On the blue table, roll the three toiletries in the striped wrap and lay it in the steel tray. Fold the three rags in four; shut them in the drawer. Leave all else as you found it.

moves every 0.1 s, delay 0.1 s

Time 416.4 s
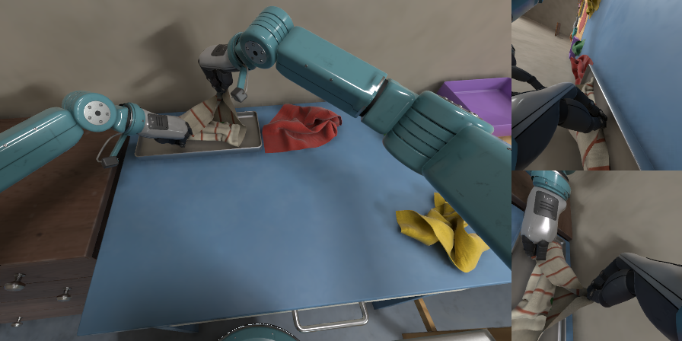C554 R479587376496594535416478550000t514539624i520547625m503547626e560559308 L452614357498590543402506483000t514458625i523453625m504454625e392566274 E494554

Lt502484494
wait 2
L500499500
L500497500
L499494501
L499492502t502489496i498506497m501503498
L499491502t501492498i498504499m501502499
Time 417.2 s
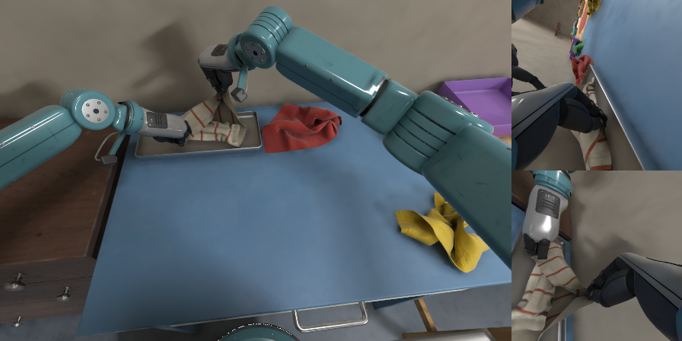C554 R479587376496594535416478550000t514539624i520547625m503547626e560559308 L452613357498590543402506483000t514458625i523453625m504454625e392566274 E494554

L498491502499499499500t501490497i498505498
L497491503499497499500t501488496i498506498
L497492503499496499500t501487496i498508497m500503498
L498493503500497498500t502486495i498509496m500504497
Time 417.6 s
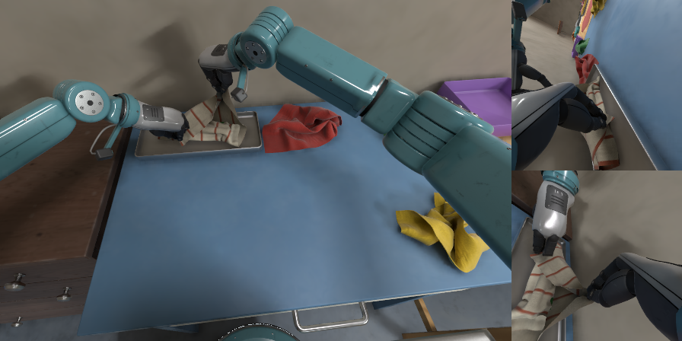C554 R479587376496594535416478550000t514539624i520547625m503547626e560559308 L451609358498591542402506481000t515459625i521451625m505453626e391564275 E494554

L497493503500497498500t501498499i500499500m500496499
L497494503499497499500m500496500
L498495502499497499500
Lt500495498i500503499m500501500
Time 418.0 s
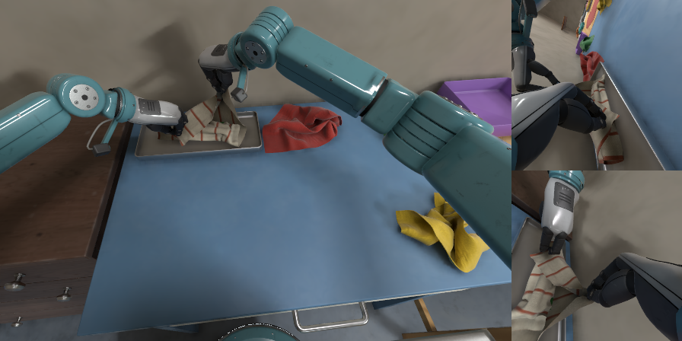C554 R479587376496594535416478550000t514539624i520547625m503547626e560559308 L450606359498591541403508476000t515458625i521448626m504450625e391563275 E494554

hold
hold
Lt501496499
hold
hold
hold
hold
hold
Li500502499
hold
hold
hold
Li499503499
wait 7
Li500502499
Lt500497498
hold
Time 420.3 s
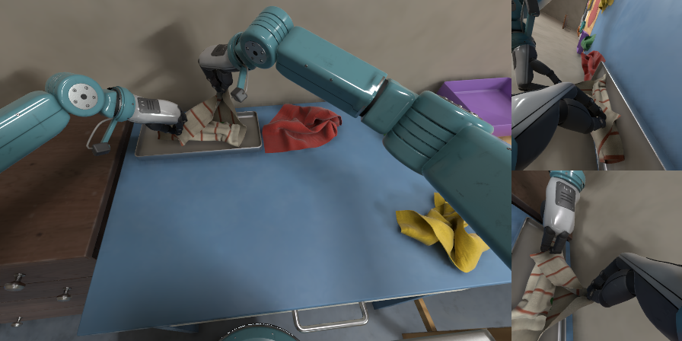C554 R479587376496594535416478550000t514539624i520547625m503547626e560559308 L450606359498591541403509475000t515458624i522448626m504450625e391563275 E494554

hold
R499503497499498499500t502517493i499490495 L498498500499501500500
R499506494498496499500t503518493i499489495m502493496 L495496500497503501500t500502500i500497500m500495500
R499510490497494498500 L492494499495505501500t500513501i500487501m500487501
